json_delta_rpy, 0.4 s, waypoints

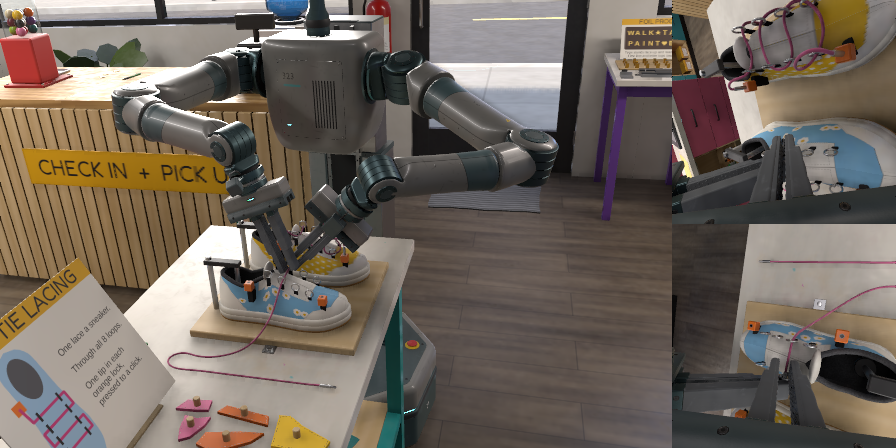R 631 173 950, 2 37 -93, 15 -92 -36, 14. L 603 176 943, 11 -69 -72, -5 72 -69, 5. Base. Camera 1606 740 1574, -82 -38 -43, -40 92 -6

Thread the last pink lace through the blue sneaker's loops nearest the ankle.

{"right": {"position": {"x": 1.5, "y": -3.0, "z": 6.4}, "rotation": {"roll": -0.2, "pitch": 0.2, "yaw": 0.1}, "grip": 0.09}, "left": {"position": {"x": -4.9, "y": -1.3, "z": -0.5}, "rotation": {"roll": 0.0, "pitch": 0.1, "yaw": 0.0}, "grip": 0.00}}
